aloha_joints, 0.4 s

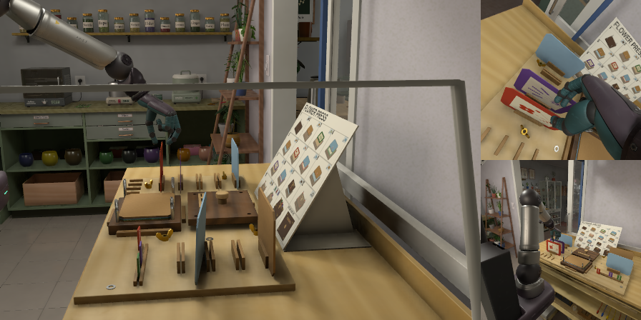R joints -35 22 -4 96 -29 35 51, 543 253 160, -3 -1 -100, 100 2 -3, 24, tips 15 27 125, 24 67 126, 6 66 125, -10 40 66, -22 39 59. Torso joints 697. Base. Camera 616 -1172 427, 10 97 -23, 99 -11 -1
[-0.615, 0.391, -0.068, 1.668, -0.508, 0.604, 0.894, 0.25, 0.015, 0.027, 0.125, 0.024, 0.067, 0.126, 0.006, 0.066, 0.125, -0.010, 0.040, 0.066, -0.022, 0.039, 0.059, 0.697, 0.000, 0.000, 0.000]

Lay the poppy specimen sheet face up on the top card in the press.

[-0.676, 0.397, -0.096, 1.675, -0.565, 0.586, 0.984, 0.25, 0.015, 0.027, 0.125, 0.024, 0.066, 0.126, 0.006, 0.066, 0.125, -0.010, 0.040, 0.066, -0.021, 0.040, 0.059, 0.697, 0.000, 0.000, 0.000]
